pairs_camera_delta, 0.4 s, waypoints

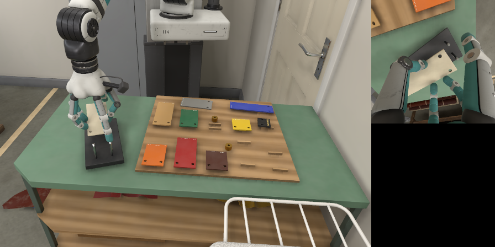R -245 -11 771, -3 82 58, -95 15 -26, 49, tips 0 -32 147, 90 -29 145, 17 27 146, -18 27 146, -100 -33 140. Base. Camera 540, 3 -82 -57

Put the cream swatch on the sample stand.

position x=+12 y=+16 z=-20 rotation rx=+0.8 ry=-0.3 rz=+0.5 grip=-15 thumb thumb_x=+0 thumb_y=+9 thumb_z=-3 index index_x=+0 index_y=+0 index_z=+0 middle middle_x=-2 middle_y=-7 middle_z=-3 ring ring_x=+2 ring_y=-6 ring_z=-2 little little_x=+0 little_y=+0 little_z=+0
